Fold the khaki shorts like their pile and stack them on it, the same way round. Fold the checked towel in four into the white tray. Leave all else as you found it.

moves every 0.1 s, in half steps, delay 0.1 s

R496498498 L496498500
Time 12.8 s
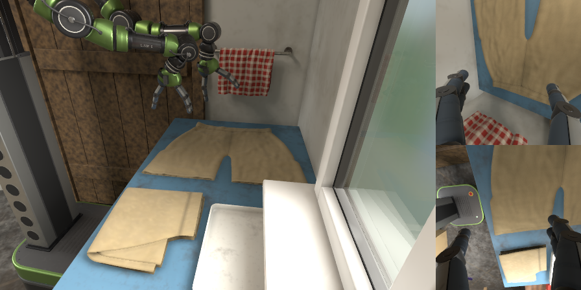C529 R457591493500600500598500483126t500425646i512574647m488574647e395512463 L505584521547588492413548515126t500575645i512426647m488426647e408521538

hold
hold
R496498498
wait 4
R495504493502498498500
R495510487503498494500
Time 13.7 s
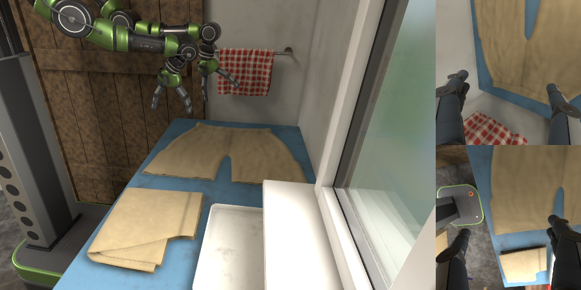C529 R457591493500600500598500483126t500425646i512574647m488574647e395512463 L505584521547588492413548515126t500575645i512426647m488426647e408521538

R493524473505496491500
R491538459508494487500
R485552440510492481500
R480560427513488477500
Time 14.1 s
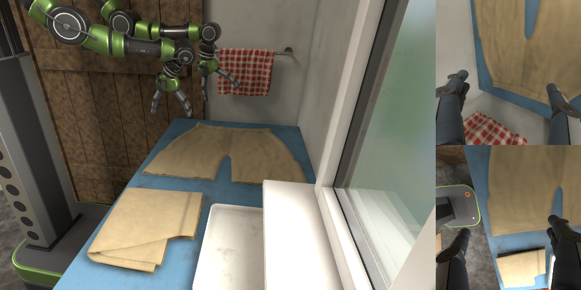C529 R457596489505600503599496485126t500425646i512574647m488574647e392516461 L505584521547588492413548515126t500575645i512426647m488426647e408521538

R469562420513486475500
R461558415511484473500
R452552414509484471500
R445544415509484471500
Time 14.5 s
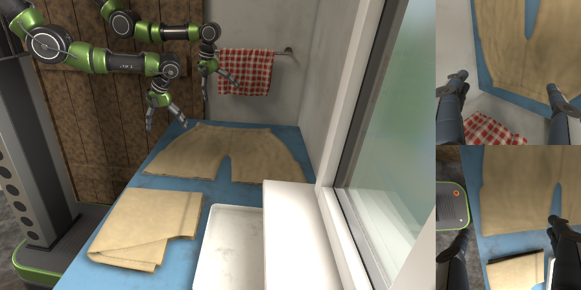C529 R453605477517598511598483492126t500425646i512574647m488574647e379529452 L505584521547588492413548515126t500575645i512426647m488426647e408521538

R437536416507482471500
R429528419505482472500
R420518424503480472500
R416508428501480472500
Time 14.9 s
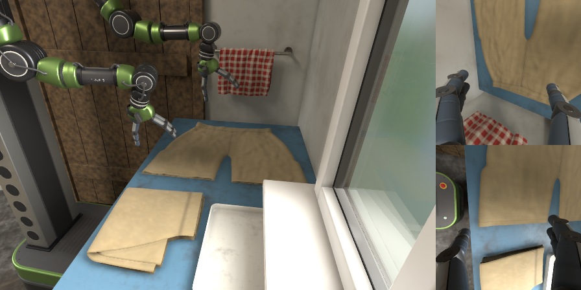C529 R444611463531593518595468500126t500425646i512574647m488574647e360539445 L505584521547588492413548515126t500575645i512426647m488426647e408521538

R411498433499480474500
R409490437499480476500
R406482443497482477500
R405476449495482477500 L498498500
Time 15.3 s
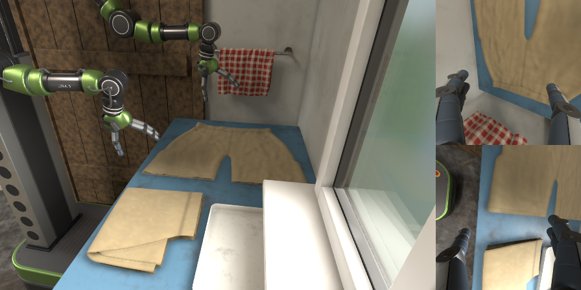C529 R430611453542588522589455510126t500425646i512574647m488574647e339545441 L505584521547588492413548515126t500575645i512426647m488426647e408521538

R405470455492482479500
R404464459492480479500
R406458463492482481500
R409454467492482483500
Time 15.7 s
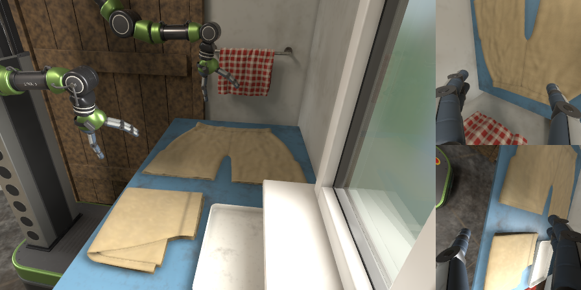C529 R415606445550583524581445521126t500425646i512574647m488574647e318545441 L505584521547588492413548515126t500575645i512426647m488426647e409521538

R416454474492484485500
R428456480491486489500
R447466486493490491500
R465476492495494493500
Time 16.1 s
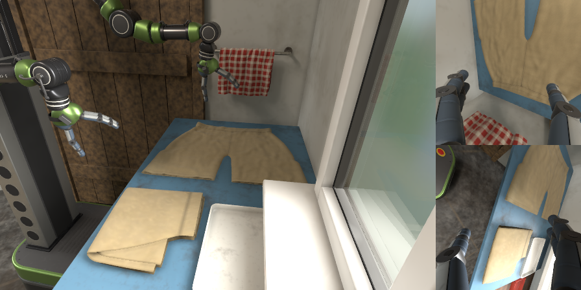C529 R403599441554580525574440530126t500425646i512574647m488574647e301542444 L505584521547588492413548515126t500575645i512426647m488426647e409521538

R480486496
hold
hold
hold
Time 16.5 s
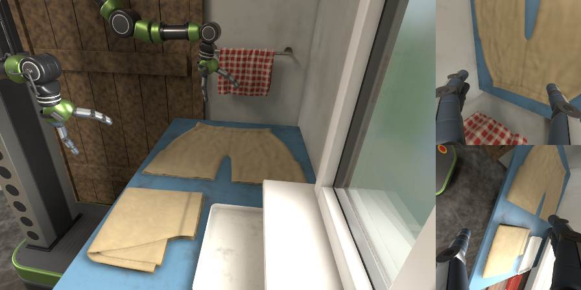C529 R400597440556579525572439533126t500425646i512574647m488574647e296540445 L505584521547588492413548515126t500575645i512426647m488426647e409520538

hold
hold
R496500502
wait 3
R500498500500498500500t500504500i500496500m500496500 L498498500500502500500t500496500i500504500m500504500
R502500500500496500500t500512500i500488500m500488500 L498496498500504498500t500488500i500512500m500512500
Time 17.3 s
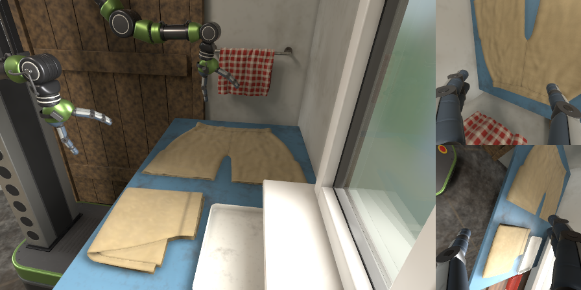C529 R399597440556579525572439533126t500425646i512574647m488574647e295540445 L505584521547588492413548515126t500575645i512426647m488426647e409521538

R508500499498494500500 L498496496500508498500t500488500i500512500m500512500
R514502498496490500500t500511499i500490499m500490499 L497496492500514496500t500489500i500511500m500511500
R523502497494488497500t500511499i500489499m500489499 L495496489501520494500t500489500i500511500m500511500
R529504497494484497500t500511500i500489500m500489500 L496494485501524492500t500489500i500511500m500511500
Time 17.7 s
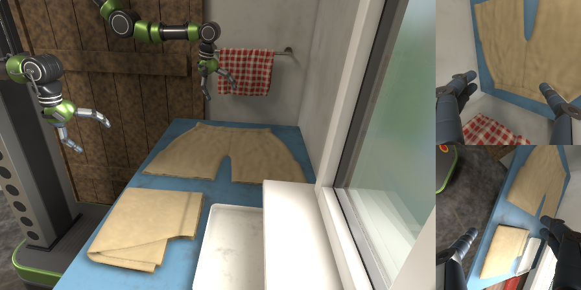C529 R401597440555580526571439536104t500439646i512560647m488560647e297541445 L505583520548587489415549520104t500561646i512440647m488440647e408521538

R537504496492480497500t500512500i500488500m500488500 L494494483503530492500t500489500i500511500m500511500
R541504497490476497500t500513500i500487500m500487500 L492492481503536492500t500489500i500511500m500511500
R547504495490474497500t500512500i500488500m500488500 L488492479503540490500t500489500i500511500m500511500
R551504496488472499500t500512500i500488500m500488500 L486490478505544491500t500489500i500511500m500511500
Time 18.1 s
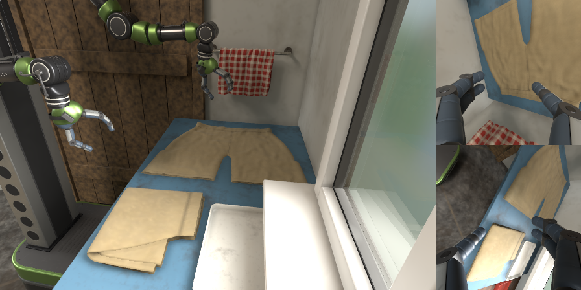C529 R407598439553580529565440546074t500454645i512545646m488545646e302542444 L504583517549585482422552534077t500547646i512454647m488454647e406523538

R553502496488470499500t500504500i500497500m500497500 L485492476505544491500t500489500i500511500m500511500
R553500496488470499500t500514498i500489499m500489499 L482490478507546491500t500496499i500503499m500503499
R553498494488470499500t500505500i500495500m500495500 L480492480507546491500t500485497i500512498m500512498
R551498494488470499500t500512498i500490499m500490499 L478492481507546491500t500496499i500503499m500503499
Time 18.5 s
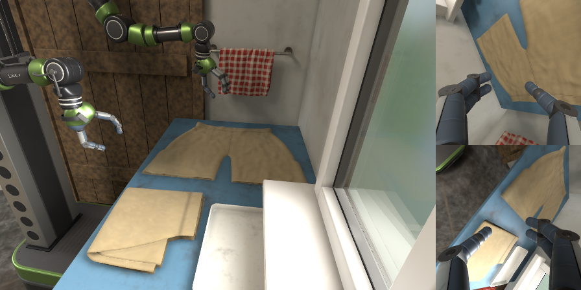C529 R415599439548581532556443560052t500466645i512535646m488535646e311544442 L502581513548584473435554553056t500537645i512464646m488464646e403525537

R551496494486472498500t500498501i500500501m500500501 L478492483509546493500t500486498i500511499m500511499
R551496496486472498500 L476492485509546493500t500504501i500498501m500498501
R551494496486472500500 L473492487511544493500
R551492496486470500500i500501500m500501500 L471492487511544493500
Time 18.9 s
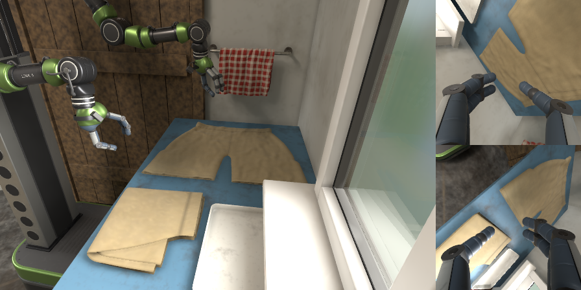C529 R424598438544583534545447572048t500467645i512532647m488532647e320545441 L499580510543583465453554570042t500529644i512470646m488470646e399528537

R551492494486470500500 L471492489513544493500
R551490494486470500500 L469492490513546495500
R551488494486472502500 L470492495515544496500
R549486494486472502500 L468494496515544496500
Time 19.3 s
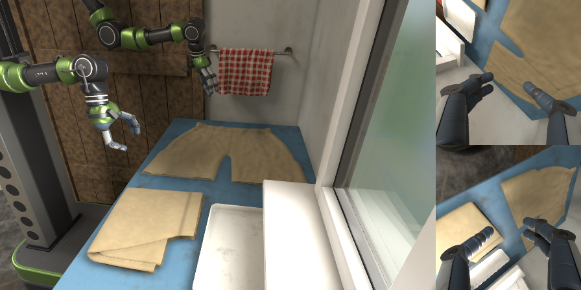C529 R432597437538586534533453582050t500466646i512533647m488533647e329546440 L494579508536584461474550583050t500534645i512467647m488467647e395531537

R549484494486472502500 L468494498517544496500
R549482494486472502500 L466492500517544496500
R547482493486472502500 L464492502516544498500
R547478493485472504500 L463492506518542498500
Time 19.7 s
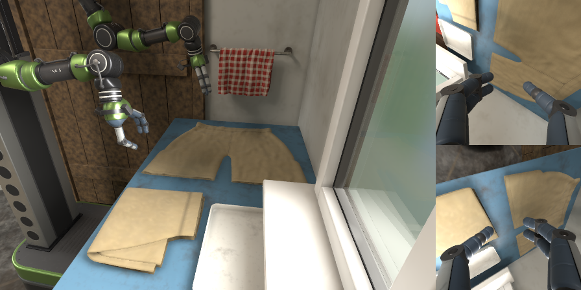C529 R440595436531589532520461590050t500466646i512533647m488533647e339545440 L489579508529587461497542591050t500534645i512467647m488467647e391533537

R547478493483472504500 L465492508518542498500
R547476493483472504500 L465494510520542498500
R547474491483472504500 L466492512520542498500
R547472491483472504500 L464492514522542501500
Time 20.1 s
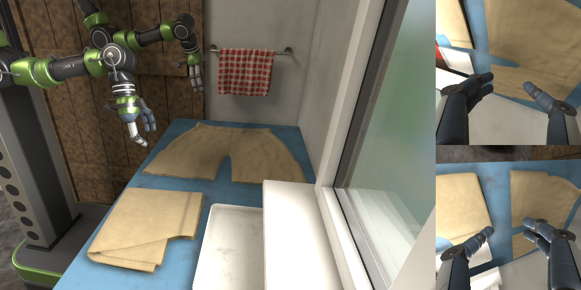C529 R448592435524593529506469595050t500466646i512533647m488533647e348543439 L484578509520591464519533593050t500534645i512467647m488467647e388535537

R547470491483474504500 L464490516522542501500
R545468491483474506500 L464490518524542501500
R543466491483474506500 L463490520524540501500
R543464491483474506500 L465488524524540501500
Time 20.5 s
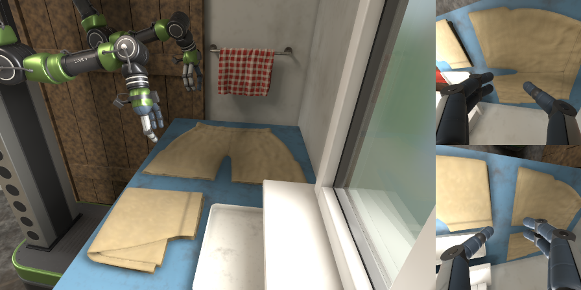C529 R455588433517596523493478597050t500466646i512533647m488533647e357540440 L478576512512595472540521589050t500534645i512467647m488467647e384537537

R543462491483474506500 L467486526526538501500
R543460491483474506500 L467486528526538501500
R543458491483474508500 L469484529528538501500
R541458491483474508500 L466484530528538503500
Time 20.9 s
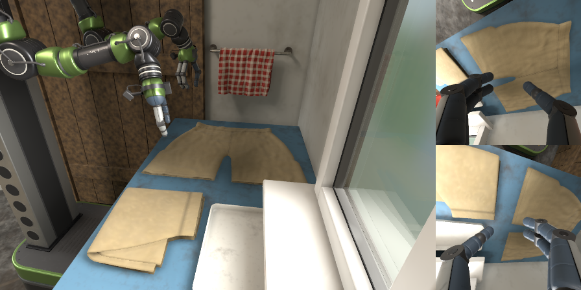C529 R463582431511598516479486597050t500466646i512533647m488533647e366537440 L473575516507598484558509581050t500534645i512467647m488467647e379539538

R539456490483476508500 L468482531528536503500
R537456490483478508500 L470480531526534503500
R533458490483480506500 L474482529526530503500
R529462491485482506500 L479482528522526503500
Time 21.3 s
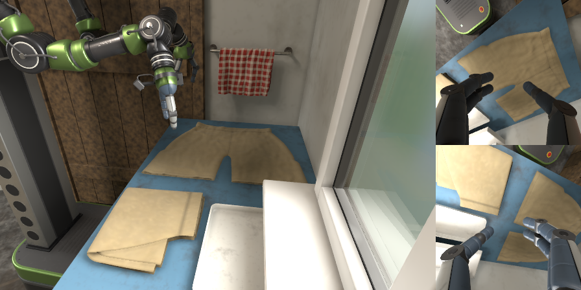C529 R469575430504600508467494594050t500466646i512533647m488533647e374533441 L468572521503600497573499568050t500534645i512467647m488467647e375540539

R523468495487486505500 L481484522520520502500
R519472496492488503500 L484488518516516502500
R510480497494492501500 L488490513512512501500
R506486497496494502500 L491494509
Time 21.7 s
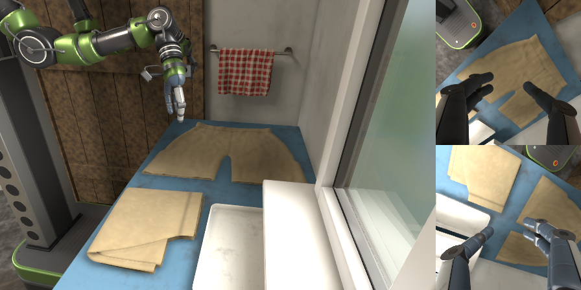C529 R473570429501600502459499591050t500466646i512533647m488533647e379529442 L466570525502600508580493559050t500534645i512467647m488467647e373541539

hold
hold
L498498500
R498498500
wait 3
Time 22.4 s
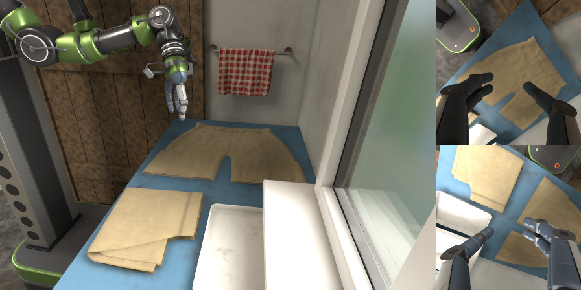C529 R474569428500600500458500591050t500466646i512533647m488533647e381528442 L465569526502599510582493557050t500534645i512467647m488467647e372541539

hold
L496496502
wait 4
B502501500
B507502500
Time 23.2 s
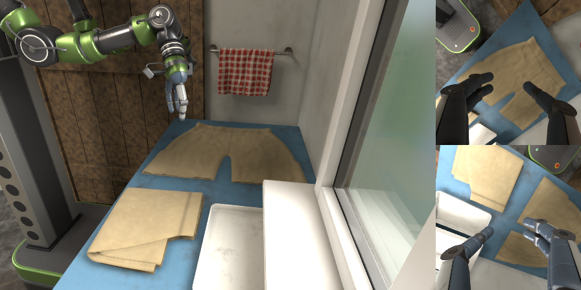C529 R474569428500600500458500591050t500466646i512533647m488533647e381528442 L465569526502599510582493557050t500534645i512467647m488467647e372541539

L498500500 B514505501
B522508502
B529511502
B536512502
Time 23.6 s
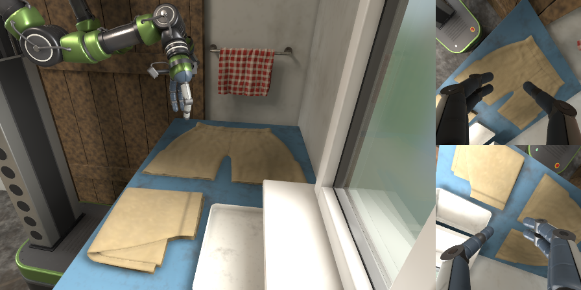C529 R478569429501600500457500590050t500466646i512533647m488533647e386528443 L469569527503599510582492557050t500534645i512467647m488467647e377541540

B542514502
B547516503
B550518503
B553519504
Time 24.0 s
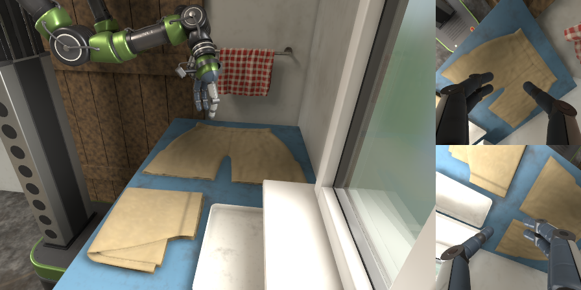C529 R497569433500600500457500590050t500466646i512533647m488533647e404528446 L487569531502599510581492558050t500534645i512467647m488467647e394541544

B555520504
B556520504
B555520503
B554520503
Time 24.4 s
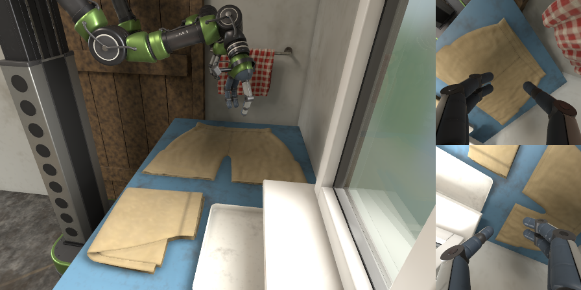C529 R521569439500600500456500590050t500466646i512533647m488533647e428528451 L510569537502599510581492559050t500534645i512467647m488467647e417541548

B552519503
B549517503
B544515503
B539514502
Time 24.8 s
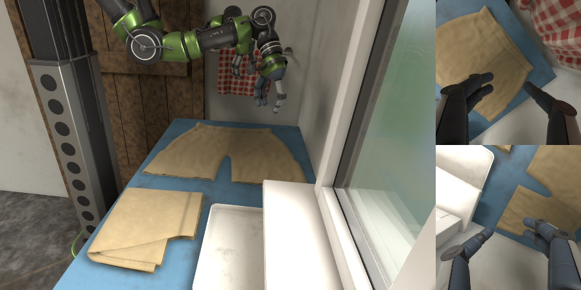C529 R544569445500600500455500589050t500466646i512533647m488533647e450529456 L532569543502600510580493559050t500534645i512467647m488467647e439541553

B532512502
B526509502
B518506502
B511504501
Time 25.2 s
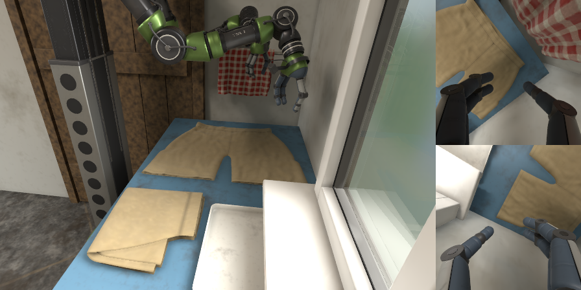C529 R559570449500600500455500589050t500466646i512533647m488533647e465529459 L547569547502600510580493560050t500534645i512467647m488467647e453541557

hold
hold
hold
hold
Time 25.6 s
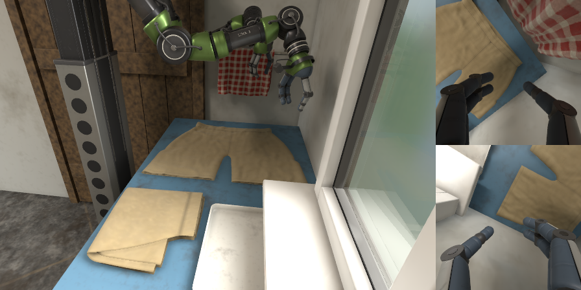C529 R562569450500600500454500589050t500466646i512533647m488533647e468529460 L549569547502600510580493560050t500534645i512467647m488467647e455542557

hold
hold
hold
hold
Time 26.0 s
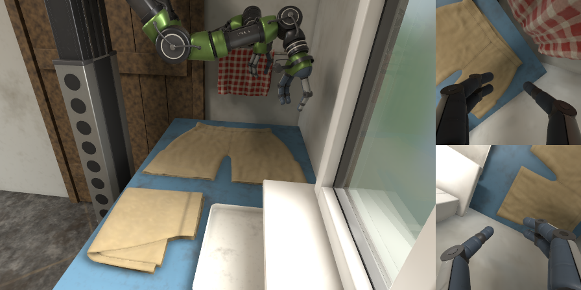C529 R562569450500600500454500589050t500466646i512533647m488533647e468528460 L549569547502599510580493560050t500534645i512467647m488467647e456541557

hold
hold
R498502500 L498502500
R498512500e504510500 L498512500e504512498
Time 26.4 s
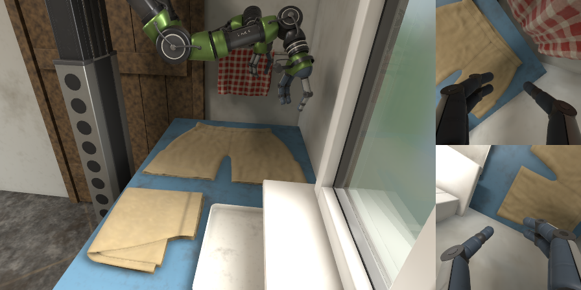C529 R562569450500600500454500589050t500466646i512533647m488533647e468528460 L549569547502599510580492560050t500534645i512467647m488467647e456541557

R500526500e504524500 L500526500e504526498
R498540500e504542500 L498540500e504542498
R498552500e504550500 L498552500e502552498
R498564500e502556500 L498564500e500556500
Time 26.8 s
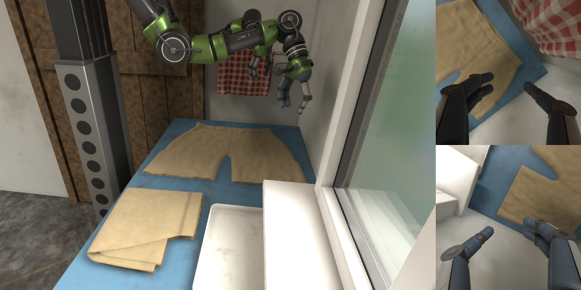C529 R562573450500600500454500589050t500466646i512533647m488533647e468532460 L549573547502599510580493560050t500534645i512467647m488467647e456545557

R498566500e502556500 L498566500e500558500
R496562500e502556500 L498562500e502558500
R496556500e502556500 L498558502e502556500
R498556500e502554500 L498556502e502556500
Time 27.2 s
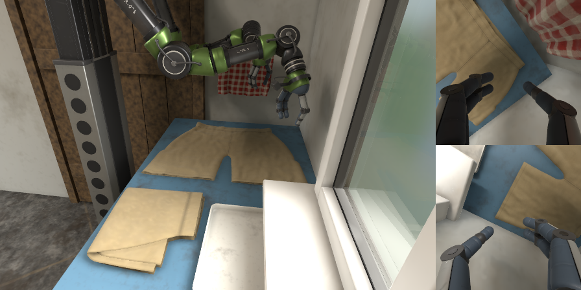C529 R562583450500600500454500589050t500466646i512533647m488533647e468541460 L549583547502599510580492560050t500534645i512467647m488467647e455554557

R498556500e504554500 L498556502e502556500
R498558500e504554500 L496558500e502556498
R498554500e504554500 L496556500e504556498
R498554500e504554500 L498556500e504556498
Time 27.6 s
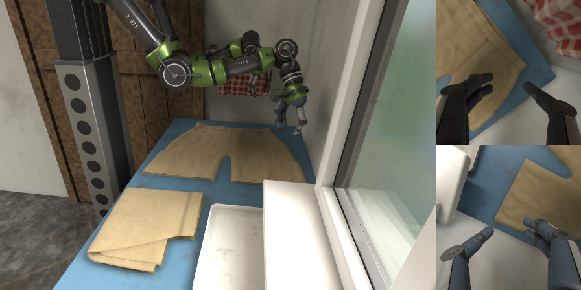C529 R562592450500600500454500589050t500466646i512533647m488533647e468550460 L549592547502599510580492560050t500534645i512467647m488467647e455563557

R498554502e504554500 L498554500e504556498
R498554502e504554500 L498554500e504556498
R498554502e504554500 L498554500e504556498
R498554500e502554500 L498554500e504556498
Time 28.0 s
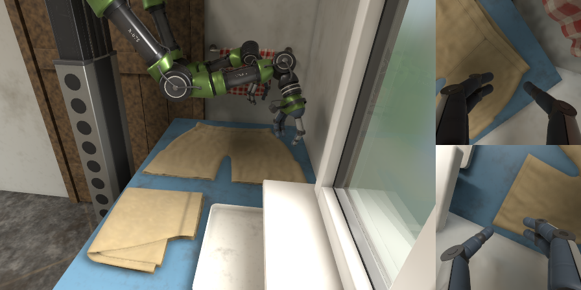C529 R562601450500600500454500589050t500466646i512533647m488533647e468559460 L549601547502599510580493560050t500534645i512467647m488467647e455572557

R498554500e502554500 L498554500e504556498
R498554500e502554500 L498554500e504556498
R498554500e502554500 L498554500e502556498
R498552500e504554500 L498552500e504556498
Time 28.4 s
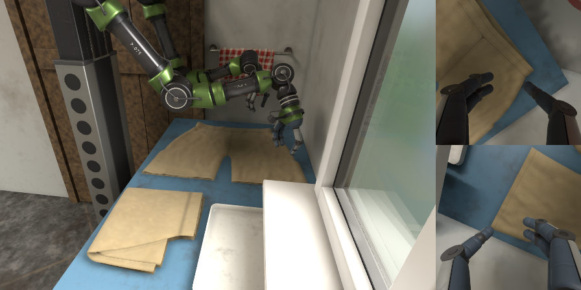C529 R562610450500600500454500589050t500466646i512533647m488533647e468568460 L549610547502599510580493560050t500534645i512467647m488467647e455581557

R498542500e504554500 L498542500e506556499
R498530500e504542500 L498530500e506542499
hold
hold
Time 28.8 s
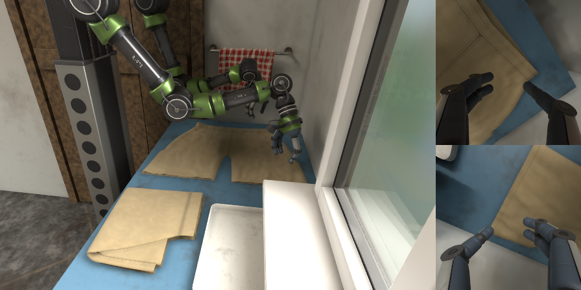C529 R562618450501600500454500589050t500466646i512533647m488533647e468577460 L549618547502599510580493560050t500534645i512467647m488467647e456590557

hold
hold
R502502500 L502504502
R508506501 L506506505
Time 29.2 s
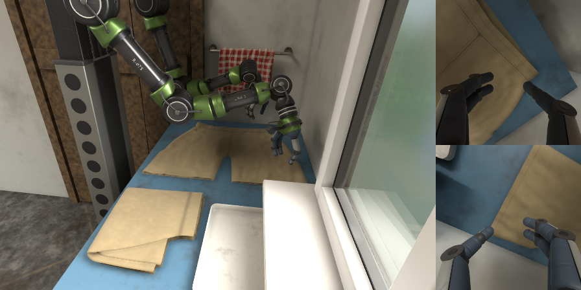C529 R562619450501600500454500589050t500466646i512533647m488533647e468578460 L549618547502599510580492560050t500534645i512467647m488467647e456591557

R518512502 L515514510498502500500
R526520503 L520520514496504502500
R532526504 L526526519494504501500
R534530504 L530528520494504501500
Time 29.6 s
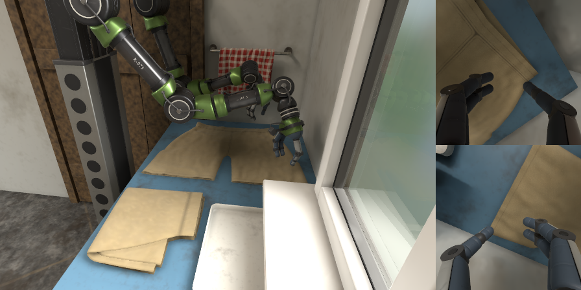C529 R564620450500600500454500589050t500466646i512533647m488533647e470576460 L551620548502600509580493559050t500534645i512467647m488467647e457591558

R534530502 L528532519494504501500
R532532502 L528534517494504501500
R530534501500498500500 L524536517494506501500
R526536501 L522536515494506499500
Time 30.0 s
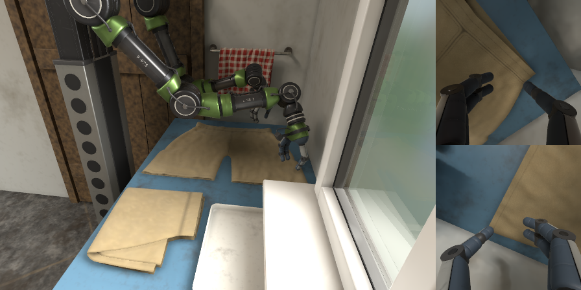C529 R570625451500600500454500589050t500466646i512533647m488533647e475572461 L556625551501600506581496558050t500534645i512467647m488467647e459590559

R524536501 L520536514494506499500
R522536501 L519538512494504499500
R518538498 L517538512494504501500
R516538498 L513540510
